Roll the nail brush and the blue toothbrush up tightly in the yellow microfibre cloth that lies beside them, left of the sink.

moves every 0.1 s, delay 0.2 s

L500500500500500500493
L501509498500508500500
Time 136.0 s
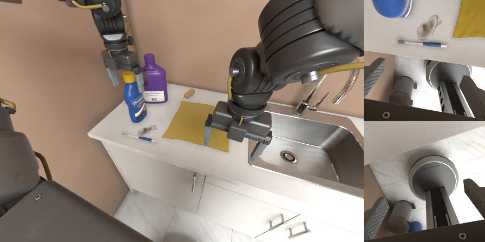C543 R534582306500600500591500459110e572478261 L452573370500600500591500459110e411495324

L501523495500521500490
L501533494500530500500
L501536494500533500493
L502537493500533500500
L502536493500533500494
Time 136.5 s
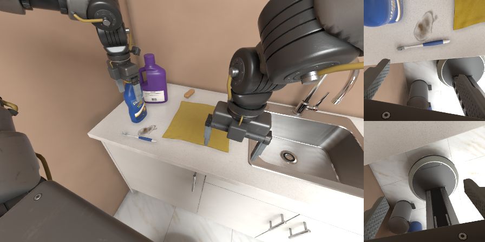C543 R534582306500600500591500459110e572478261 L453583369500600500575500434090e409498326

L502536493500533500500
L502536493500533500493
L502535493500532499500
L501536493500532499493e498518511
L501536493500532500500e500518512
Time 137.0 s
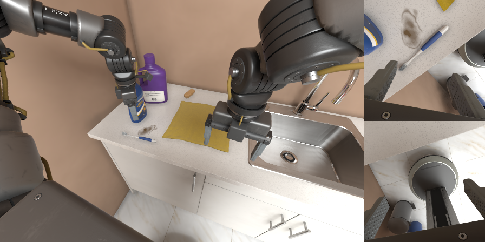C543 R534582306500600500591500459110e572478261 L454602365499600500525500403077e409505330

L501535493500533500500
L502526495500525500500
L501513497
hold
L500499499501500499500
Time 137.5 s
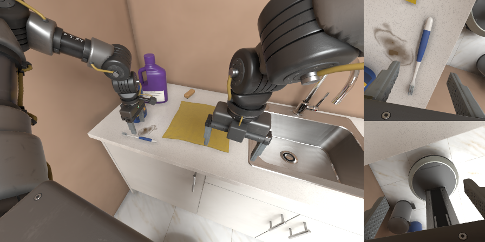C543 R534582306500600500591500459110e572478261 L455618362500600499474499403070e410513336

L500499500
L500500500500500500500
L501503500500500500472
L507516500
L512528500500501500500
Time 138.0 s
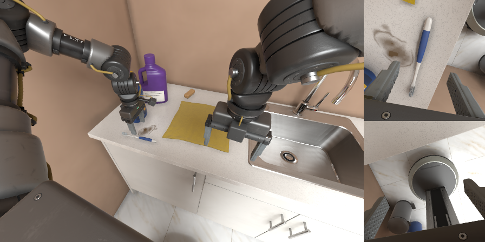C543 R534582306500600500591500459110e572478261 L455618362500600500474500403070e410513336

L513535501
L511535501500501500500
L506530500
L501523500
L500518500
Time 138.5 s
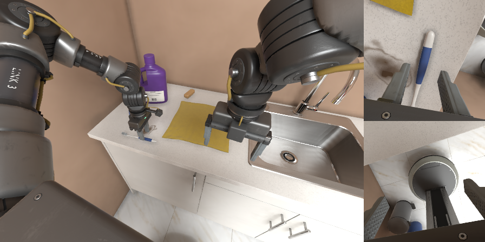C543 R534582306500600500591500459110e571478261 L459633362500600500472500404042e416521342

L499515499
hold
L500503500
hold
hold
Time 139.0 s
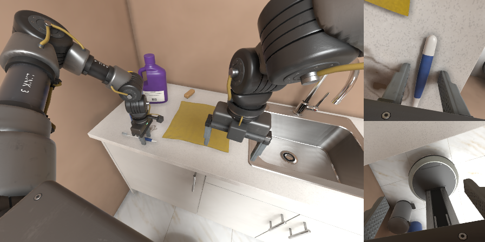C543 R534582306500600500591500459110e572478261 L460640362500600500472500404042e419527345

L500501500500500500460
L500501500500500500460
L500501500500500500461
L500501500
hold
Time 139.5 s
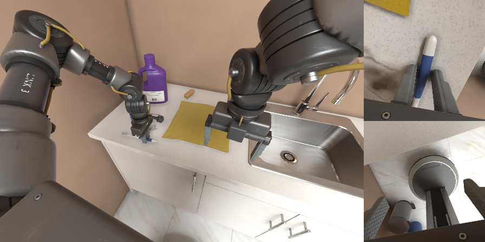C543 R534582306500600500591500459110e572478261 L460640362500600500472500404017e419527345

hold
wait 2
L500486500
L500472500
L501463500
L500465499
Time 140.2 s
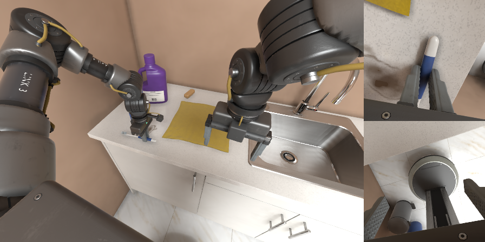C543 R534582306500600500591500459110e572478261 L459637362500600500472500404014e418526345

L500477499
hold
hold
hold
L501500500
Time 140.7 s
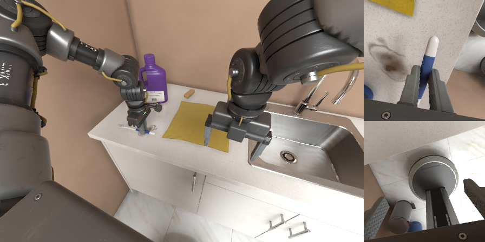C543 R534582306500600500591500459110e572478262 L459625362500600500472500404014e416517341

hold
hold
L501499499
hold
hold
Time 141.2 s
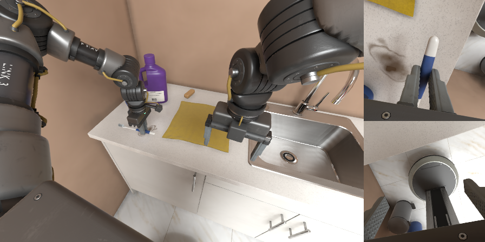C543 R534582306500600500591500459110e572478261 L460625362500600500472500404014e416517341

hold
B500500499
B500500492
B500500479
L502500500 B500500464
R503500499 B500500451
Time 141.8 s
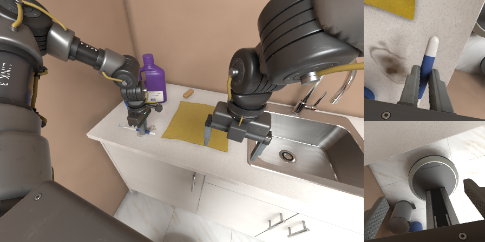C543 R534582306500600500591500459110e572478262 L460625362500600500472500404014e416517340

L503499500 B500500440
L502499500 B500500432
B500500428
B500500428
B500500430
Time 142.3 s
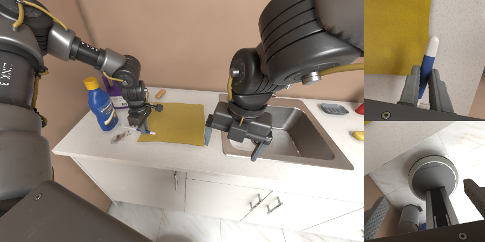C543 R534582305500600500591500459110e570478263 L460625362500600500472500404014e413517338

B500500436
B500500445
B500500457
B500500470
B500500486
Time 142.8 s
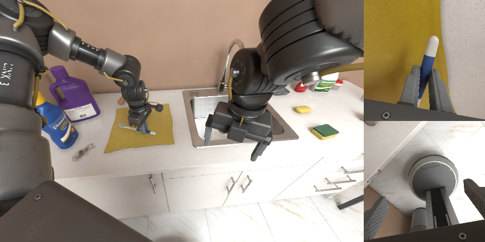C543 R534582306500600500591500459110e571478262 L460625362500600500472500404014e414517339

R498500500 L497500499
hold
hold
hold
hold
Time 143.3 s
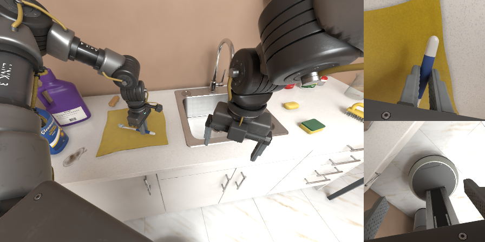C543 R534582306500600500591500459110e572478261 L460625362500600500472500404014e416517340

hold
hold
hold
L494500511500488500500
L488502521500475500500
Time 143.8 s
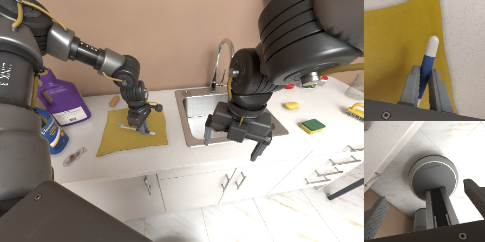C543 R534582306500600500591500459110e572478261 L460625362500600500472500404014e416517340

L484506526500469500500
L485512525500471500500
L490521517500481500500
L495528508501491500500
L499527502501497500500
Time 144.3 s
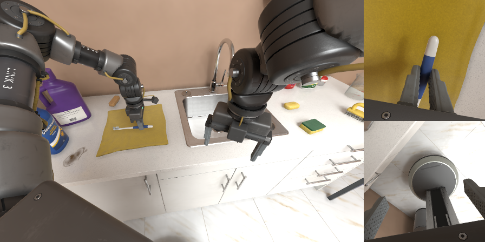C543 R534582306500600500591500459110e572478261 L454629372500600499514499401014e414521341

L500519500
L501510499
L500504500500500500513
hold
hold
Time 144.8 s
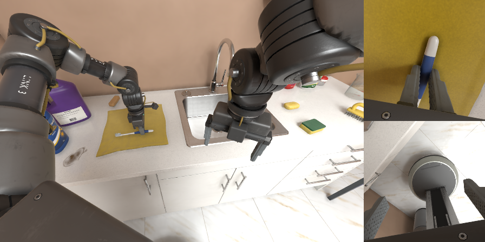C543 R534582306500600500591500459110e572478261 L453639373500600500518500402014e416528345

hold
hold
hold
hold
hold
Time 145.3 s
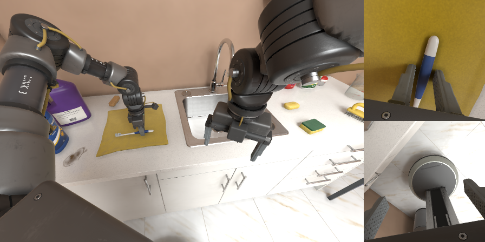C543 R534582306500600500591500459110e572478261 L453639374500600500518500402027e416528345

hold
hold
L499500500
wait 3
L500485500
L500470500
L501461499
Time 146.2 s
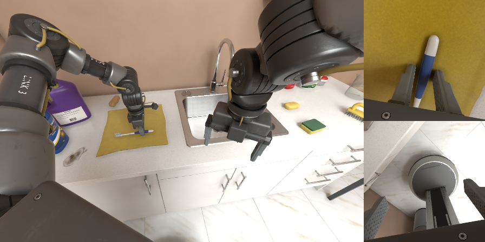C543 R534582306500600500591500459110e572478261 L453639374500600500518500402027e416528345

L500461498
L500462495
L498465490
L496473477
L494482463e477490484
